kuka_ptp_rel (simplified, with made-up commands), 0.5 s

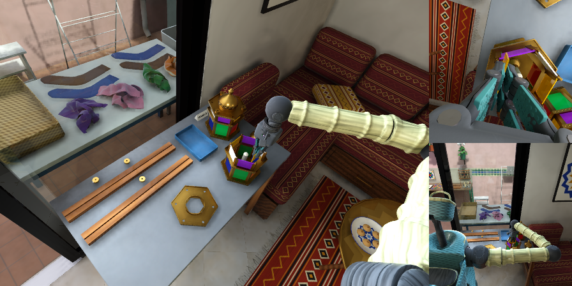R joints 108 88 65 123 -93 -84 -62, 537 -495 224, 0 0 -100, 99 12 0, 2. Torso joints 759. Base. Camera 278 83 948, 42 -48 -77, -63 -76 13

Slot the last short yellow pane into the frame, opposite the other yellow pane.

PTP_REL {A1 0.12, A2 2.15, A3 -0.41, A4 -1.30, A5 -0.23, A6 -0.29, A7 -3.28}
GRIP(0.0)
